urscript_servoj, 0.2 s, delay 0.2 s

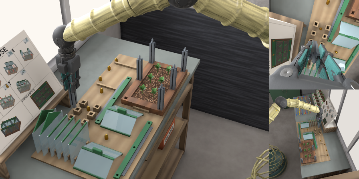R joints 122 -6 -19 69 23 -57 99, 933 -293 203, 0 0 -100, -89 46 0, 21. Torso joints 635. Camera 701 896 1188, -2 -76 -65, -100 3 -1
servoj([2.1330, -0.1058, -0.3229, 1.2107, 0.4005, -0.9876, 1.7303])
rq_move(207)
set_torso([0.635])

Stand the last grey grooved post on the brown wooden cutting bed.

servoj([2.2897, -0.0826, -0.3243, 1.4962, 0.3953, -0.8721, 1.6256])
rq_move(255)
